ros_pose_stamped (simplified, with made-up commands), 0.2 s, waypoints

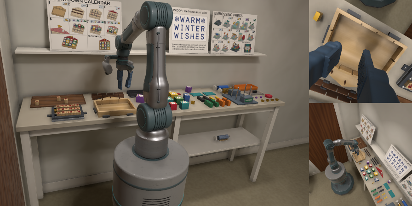R 418 119 161, 0 1 -100, -38 93 1, 31. Base. Camera -867 211 609, 90 -21 -38, -19 -98 9
pose: {position: {x: 0.4180, y: 0.1190, z: 0.1608}, orientation: {x: 0.192, y: -0.981, z: -0.007, w: 0.000}}
gripper: {position: 0.0307}
base: {forward: 0.0000, left: 0.0000, turn_left: 0.000}

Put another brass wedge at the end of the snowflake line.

pose: {position: {x: 0.4221, y: 0.0743, z: 0.1427}, orientation: {x: 0.367, y: -0.930, z: -0.003, w: 0.001}}
